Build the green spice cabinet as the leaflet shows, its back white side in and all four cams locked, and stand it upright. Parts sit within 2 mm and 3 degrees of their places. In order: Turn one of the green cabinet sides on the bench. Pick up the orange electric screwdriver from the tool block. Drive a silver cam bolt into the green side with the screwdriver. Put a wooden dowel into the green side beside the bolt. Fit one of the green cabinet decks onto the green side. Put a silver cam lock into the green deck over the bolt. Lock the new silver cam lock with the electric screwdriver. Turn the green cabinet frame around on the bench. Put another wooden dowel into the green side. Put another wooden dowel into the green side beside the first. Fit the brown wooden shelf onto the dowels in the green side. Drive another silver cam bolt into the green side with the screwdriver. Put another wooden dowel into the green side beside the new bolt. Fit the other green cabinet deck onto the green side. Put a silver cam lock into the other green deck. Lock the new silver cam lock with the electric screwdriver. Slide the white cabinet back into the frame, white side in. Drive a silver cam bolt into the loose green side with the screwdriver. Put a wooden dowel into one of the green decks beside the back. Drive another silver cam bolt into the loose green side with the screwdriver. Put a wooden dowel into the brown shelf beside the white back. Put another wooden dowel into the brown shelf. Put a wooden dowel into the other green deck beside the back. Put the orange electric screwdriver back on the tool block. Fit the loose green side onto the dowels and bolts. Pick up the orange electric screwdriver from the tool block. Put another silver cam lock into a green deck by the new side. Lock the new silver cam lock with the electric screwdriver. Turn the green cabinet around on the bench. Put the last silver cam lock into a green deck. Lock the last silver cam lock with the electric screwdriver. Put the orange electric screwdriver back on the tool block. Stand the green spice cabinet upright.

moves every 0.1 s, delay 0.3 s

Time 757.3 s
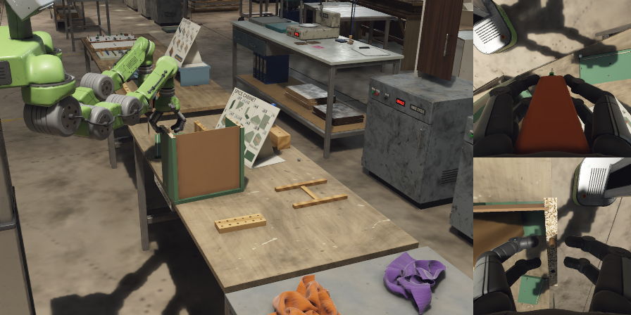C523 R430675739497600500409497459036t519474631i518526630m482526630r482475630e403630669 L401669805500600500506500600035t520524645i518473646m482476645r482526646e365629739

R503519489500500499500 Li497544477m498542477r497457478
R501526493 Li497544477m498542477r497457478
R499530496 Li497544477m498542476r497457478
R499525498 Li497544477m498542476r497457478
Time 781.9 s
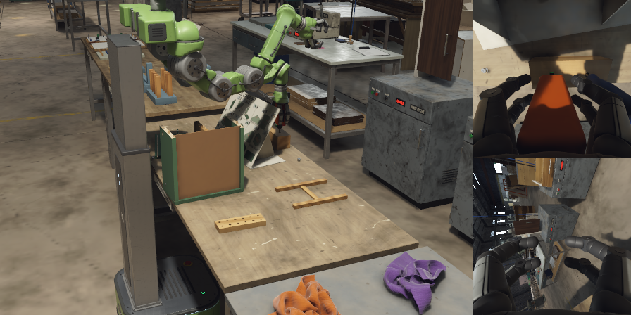C523 R592605855570545555466589469036t519474630i518526630m482526630r482474630e508634789 L550709883502600501468499595062t519537646i518459646m482463646r482541647e476656856

L498461499i500502500
L499464499
L499473499499500500500
L499482498
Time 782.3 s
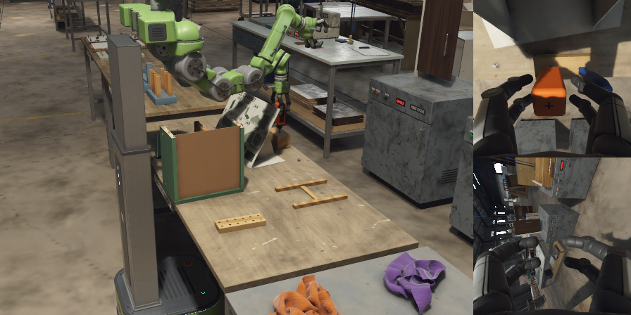C523 R592604855570545555466589469036t519474630i518526630m482526630r482474630e508634789 L550695883502600502468499595059t519537646i518462646m482463646r482538647e477650857

L498491499
hold
Re502499500 L499499499e501494500
hold
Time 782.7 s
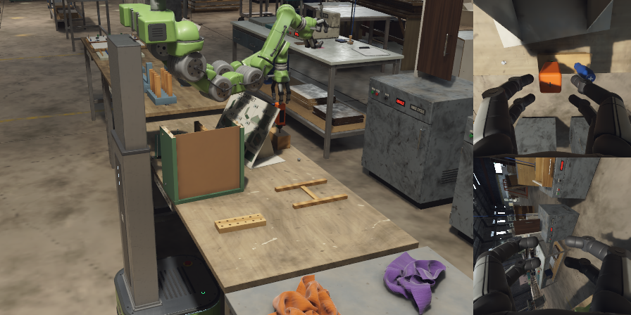C523 R592604855570545555466589469036t519474630i518526630m482526630r482474630e508634789 L550683883502600501468500595058t519537646i518463646m482463646r482537647e479644857

hold
hold
hold
Rt500499501i500501501m500501501r500499501
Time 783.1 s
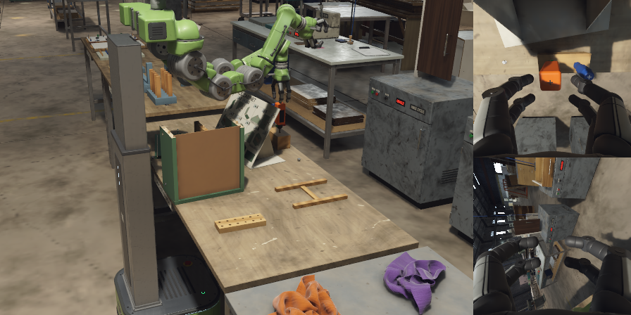C523 R592604855570545555466589469036t519474630i518526630m482526630r482474630e508634789 L550682883502600501468500595058t519537646i518463646m482463646r482537647e479641857

Rt500486507i500514508m500513508r500486508
Rt500461510i500541512m500540512r500459512
Rt500438500i500558504m500558504r500442504
Rt500445492i500559491m500560491r500441491
Rt500463487i500537488m500538488r500463488
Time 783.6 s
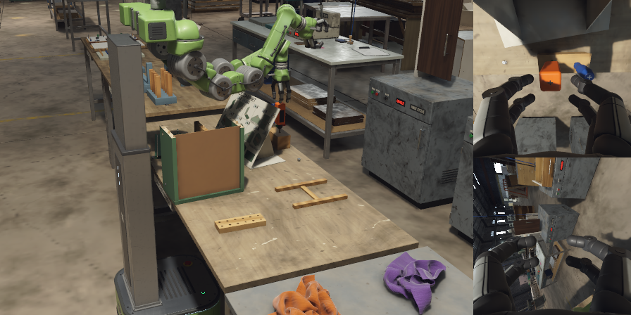C523 R592604855570545555466589469052t519466635i518533636m482533636r482467636e508634789 L550683883502600501468500595058t519537646i518463646m482463646r482537647e479642857

Rt500484491i500520489m500520489r500480489
hold
hold
L495498503500499500500
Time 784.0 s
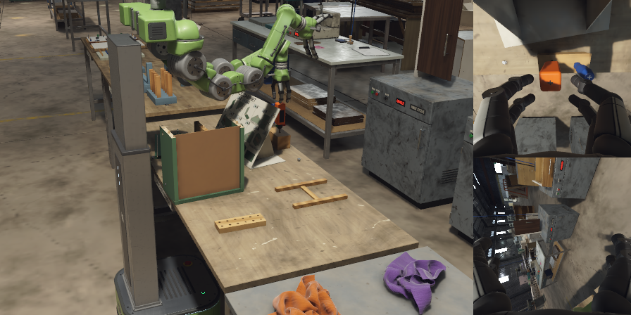C523 R592604855570545555466589469126t519402630i518597632m482597632r482403632e508634789 L550683883502600501468500595058t519537646i518463646m482463646r482537647e479642857

L491496508500497500500
L484493516500494500500
L477489525500492500500
L472488531500490501500
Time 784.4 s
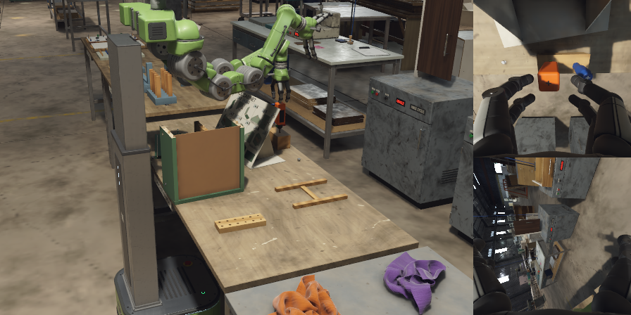C523 R592604855570545555466589469126t519399627i518600630m482601629r482399630e508634789 L549682884502600500467500595058t519537646i518463646m482463646r482537647e478642858

L469487534500489501500
L468486536500488501500
L468487535500488501500
L468486535500488501500
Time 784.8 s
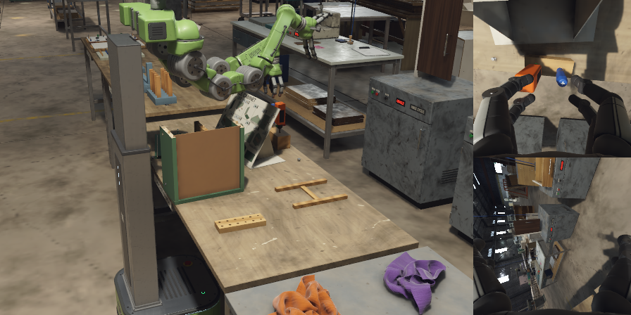C523 R592604855570545555466589469126t519399627i518600630m482601629r482399630e508634789 L539678896502600501455500589058t519537646i518463646m482463646r482537647e473641862

L468486535500488501500
L471487531500490501500
L475489527500491501500
L483492518500494501500
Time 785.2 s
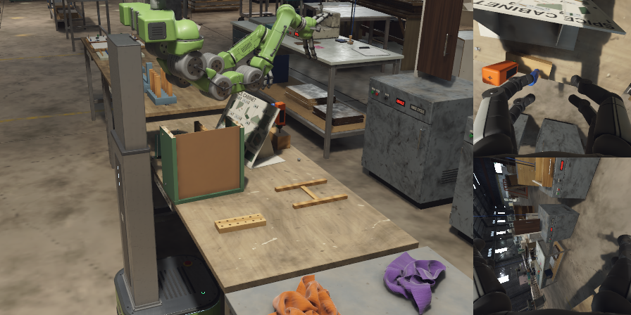C523 R592604855570545555466589469126t519399627i518600630m482601629r482399630e508634789 L526672912501600500440500580058t519537646i518463646m482463646r482537647e466638869

L489495510500496501500
L495497503
hold
L499498498501500500500
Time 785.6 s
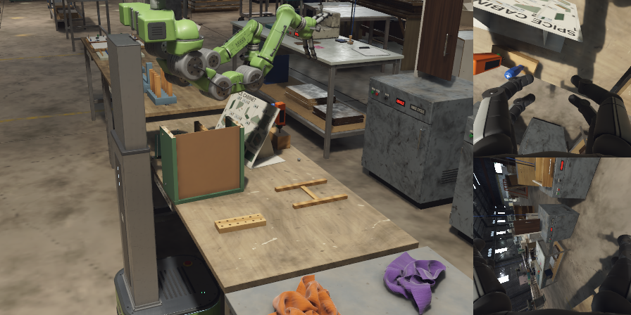C523 R591604856570545555466589469126t519399627i518600630m482601629r482399630e508634789 L516669923500600500431500572058t519537646i518463646m482463646r482537647e462633875

hold
L499499498
B500506500
B500517500
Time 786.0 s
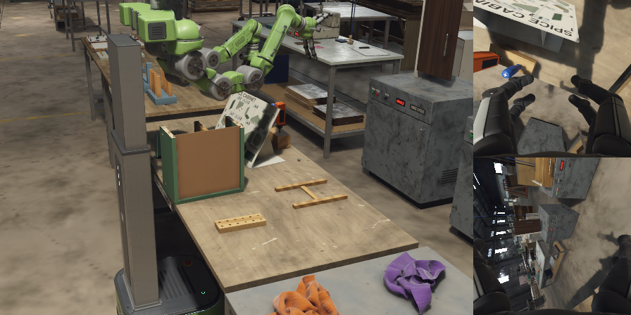C523 R592604855570545555466589469126t519399627i518600630m482601629r482399630e508634789 L516668924500600500430499571058t519537646i518463646m482463646r482537647e461633876

B500529499
B500539499
B499546500
B499550500
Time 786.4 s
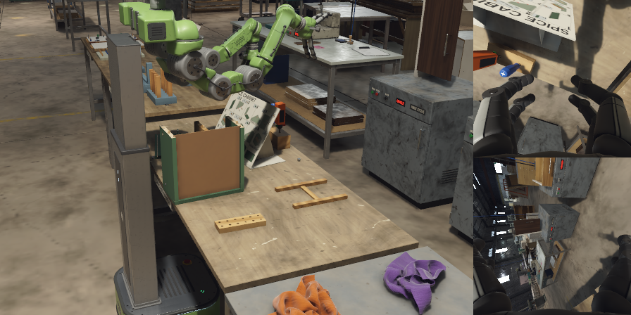C523 R591604858570545555466589470126t519399627i518600630m482601629r482399630e507634792 L515668926499600501430499571058t519537646i518463646m482463646r482537647e460633879

B499551500
B500549499
B500543499
B500535499
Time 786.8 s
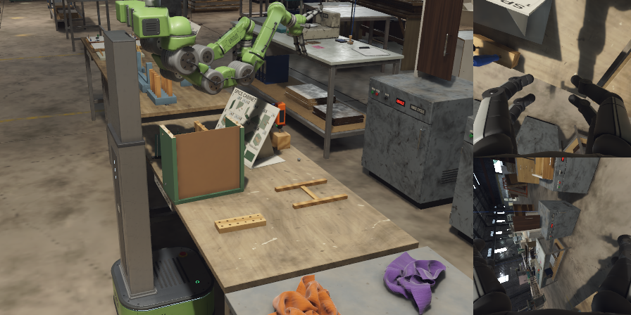C523 R582604879570545555466589469126t519399627i518600630m482601629r482399630e500634810 L506669948500600500430500571058t519537646i518463646m482463646r482537647e453633896

B500525500
B500513500
hold
hold
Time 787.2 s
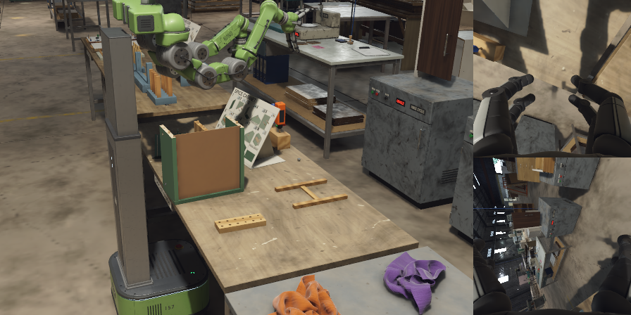C523 R576605896570546554466589469126t519399627i518600630m482601629r482399630e493634827 L500669964500600500430500572058t519537646i518463646m482463646r482537647e446633914

hold
hold
hold
hold
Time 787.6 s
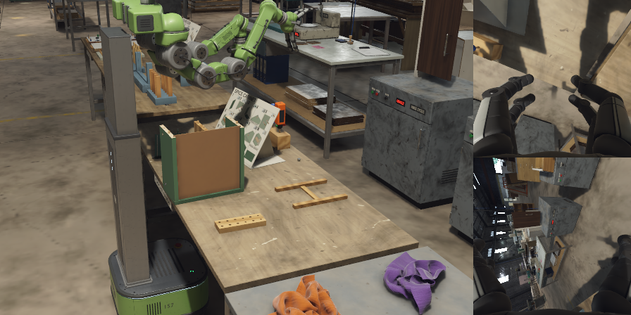C523 R576604896570545555466589470126t519399627i518600630m482601629r482399630e492634830 L500668964499600501430499572058t519537646i518463646m482463646r482537647e445633917

hold
hold
hold
hold
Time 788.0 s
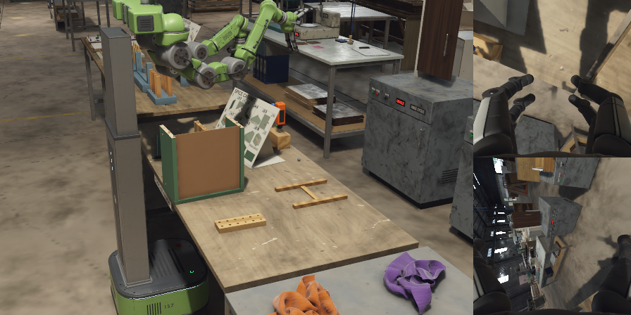C523 R575604897570546555466589469126t519399627i518600630m482601629r482399630e492634831 L500669965499600500430499571058t519537646i518463646m482463646r482537647e445633917

R499499498
hold
L498499500
hold
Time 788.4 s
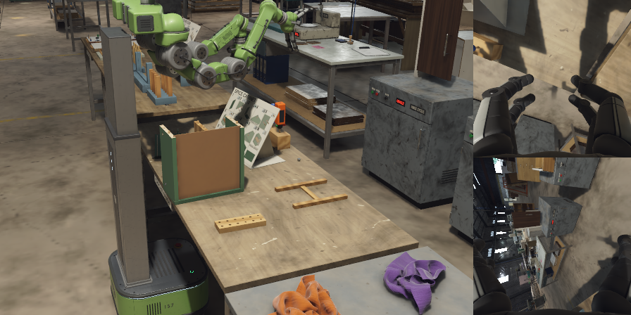C523 R575604896570545555466589470126t519399627i518600630m482601629r482399630e492634831 L500668965499600500430499571058t519537646i518463646m482463646r482537647e445633917

hold
hold
hold
R499495498e501495500 L499494498e502496501
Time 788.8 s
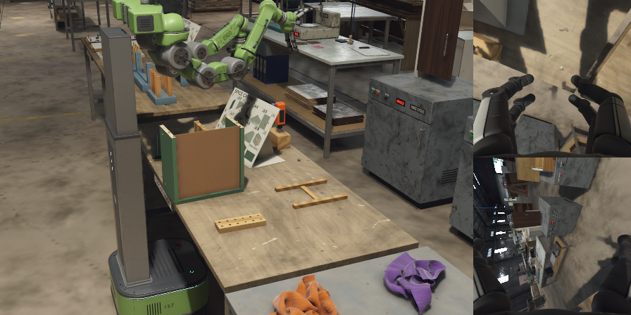C523 R575604897570545555466589469126t519399627i518600630m482601629r482399630e491634831 L500668965500600500430499571058t519537646i518463646m482463646r482537647e445633917

R499487498e501487500 L499486499e502488501
R499478498e501479500 L499478499e502480501
R498474498e502475501 L498474498e502476501
R498473498e502474501 L498473498e502475501
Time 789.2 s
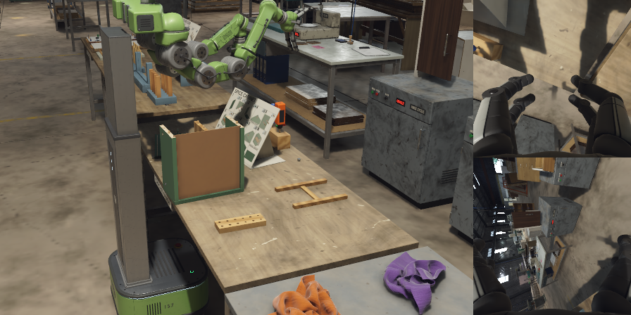C523 R575603897570545555466589469126t519399627i518600630m482601629r482399630e492633831 L500667965499600500430499572058t519537646i518463646m482463646r482537647e445632917

R499474498e501475500 L499474498e502476501
R500478498e501477500 L500477498e503479501
R500484498e500483499 L500484498e502485501
Re500491499 L499493498e502493501
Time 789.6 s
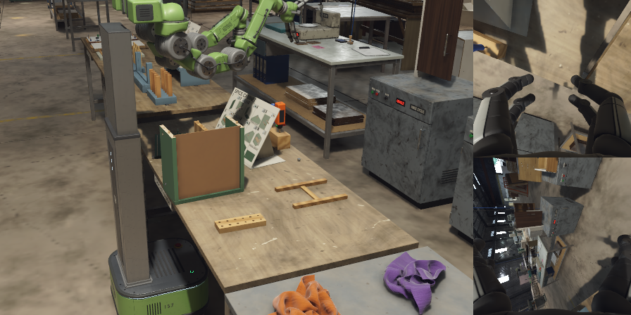C523 R575592897570545555466589469126t519399627i518600630m482601629r482399630e492623831 L500656965500600500430499571058t519537646i518463646m482463646r482537647e445622917

R499498498
hold
hold
hold
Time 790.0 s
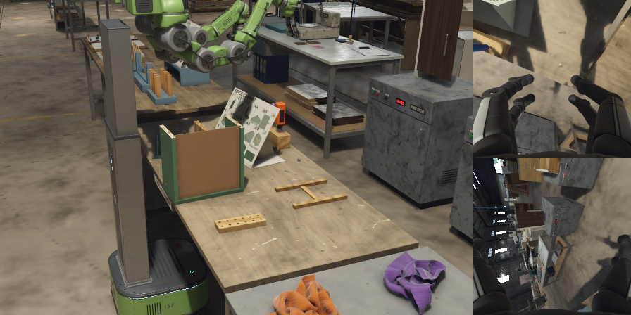C523 R575587897570546555466589469126t519399627i518600630m482601629r482399630e491616831 L500651965499600500430499571058t519537646i518463646m482463646r482537647e445615917

hold
B497500500
B492500500
B485500500
B479500500
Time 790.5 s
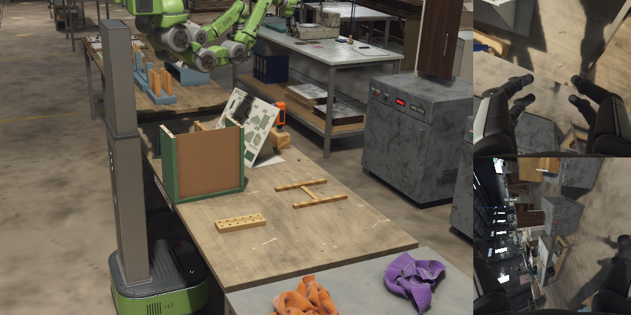C523 R575587897570545555466589469126t519399627i518600630m482601629r482399630e491616831 L500651965499600500430499571058t519537646i518463646m482463646r482537647e445615917

B473500501
B467500501
R497498498 B461500500
B456500500
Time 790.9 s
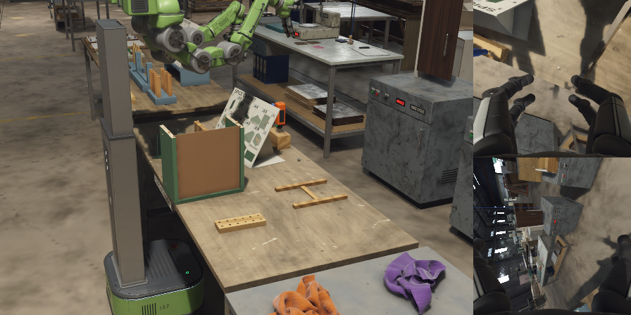C523 R569587894570546555466589469126t519399627i518600630m482601629r482399630e486616829 L494651963499600500430499571058t519537646i518463646m482463646r482537647e439615915

B451500500
B447500500
B443500500
B439500501
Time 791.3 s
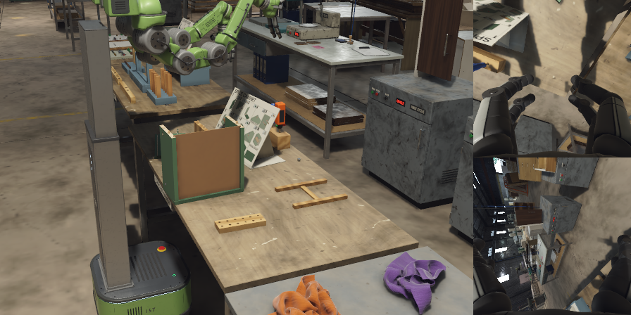C523 R552587888570545555466589469126t519399627i518600630m482601629r482399630e470616823 L476651956499600500430499571058t519537646i518463646m482463646r482537647e423615909

B436500501
L498498498 B433500500
B431500500
B430500501
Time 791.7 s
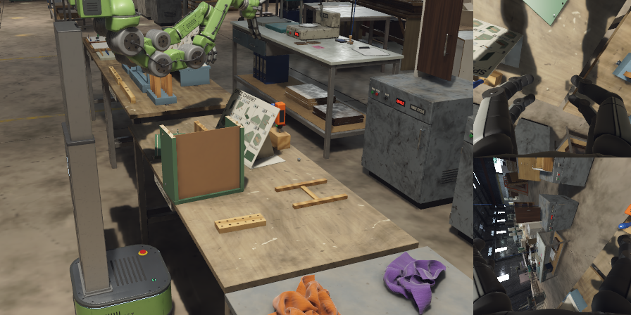C523 R527587879570545555466589469126t519399627i518600630m482601629r482399630e447616814 L452651947499600500430499571058t519537646i518463646m482463646r482537647e400615900

B429500501
B428500500
B428500500
B429500501
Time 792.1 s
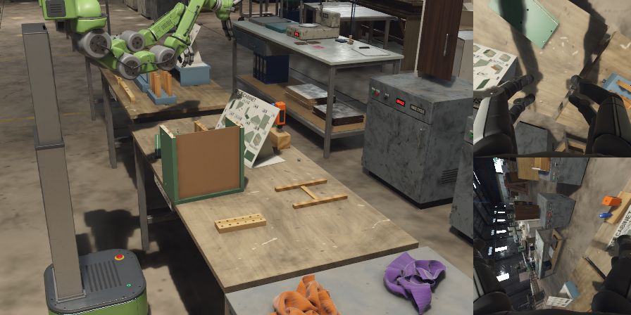C523 R498586868570545555466589469126t519399627i518600630m482601629r482399630e419616803 L423650936500600500430499571058t519537646i518463646m482463646r482537647e372615890

B430500501
B432500500
B434500500
B436500500
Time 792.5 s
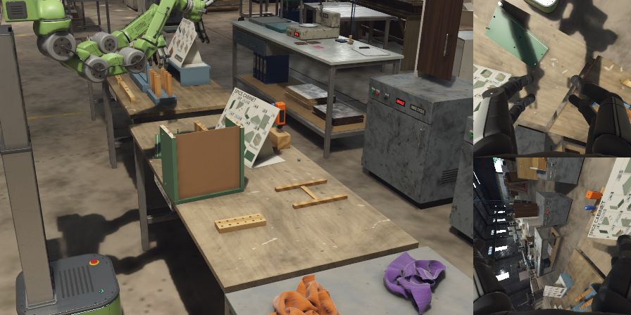C523 R469586857570545555466589469126t519399627i518600630m482601629r482399630e389616792 L393651925500600500430499571058t519537646i518463646m482463646r482537647e342615878

B440500501
B443500501
B448500500
B453500500
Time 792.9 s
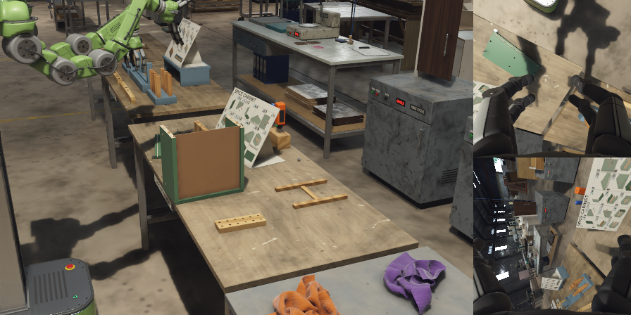C523 R442586846570545555467589469126t519399627i518600630m482601629r482399630e362616781 L366650914500600500430499571058t519537646i518463646m482463646r482537647e315615868

B458500500
B463500500
B469500500
B474500501
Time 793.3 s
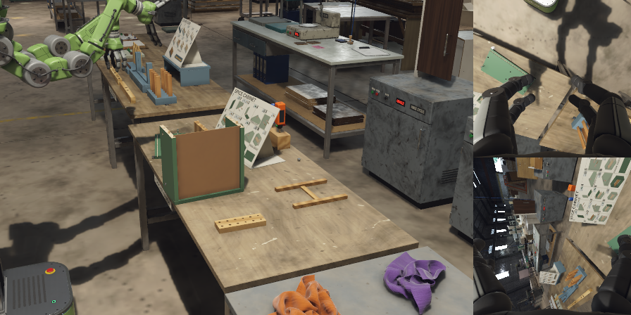C523 R420586839570545555467589469126t519399627i518600630m482601629r482399630e340616773 L344650906500600500429499571058t519537646i518463646m482463646r482537647e293615859

B481500500
B487500500
B493500500
hold
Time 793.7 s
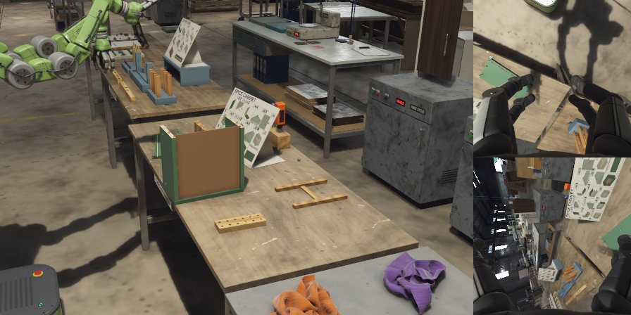C523 R408586834570545555467589469126t519399627i518600630m482601629r482399630e327616768 L332650902500600500429499571058t519537646i518463646m482463646r482537647e280615854

hold
hold
hold
hold
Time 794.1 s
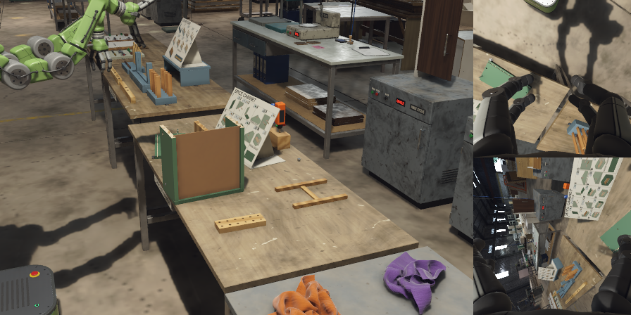C523 R406587833570545555466589469126t519399627i518600630m482601629r482399630e323616766 L330651901500600500429499571058t519537646i518463646m482463646r482537647e276615853

hold
hold
hold
hold
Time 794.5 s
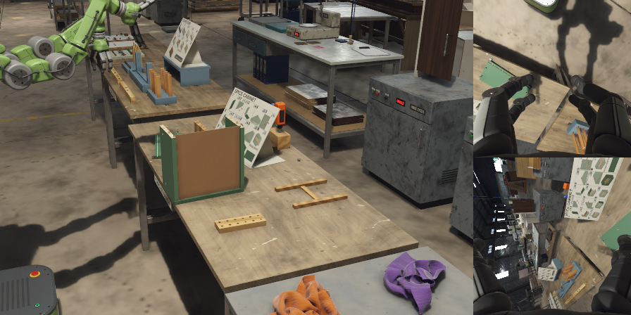C523 R406587833570545555467589469126t519399627i518600630m482601629r482399630e323616766 L330651901500600500429499571058t519537646i518463646m482463646r482537647e276615853

hold
R499499498
hold
hold
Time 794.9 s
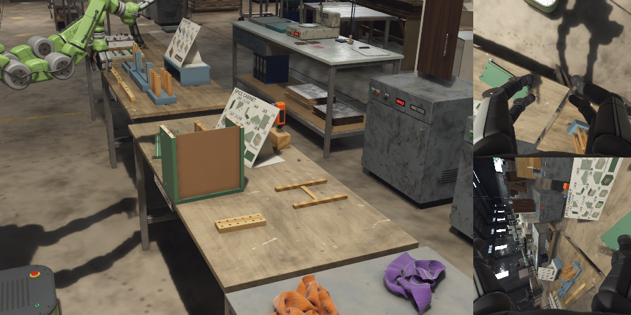C523 R406587833570545555466589469126t519399627i518600630m482601629r482399630e323616766 L330651901499600500429499571058t519537646i518463646m482463646r482537647e276615853

hold
hold
hold
B503501500
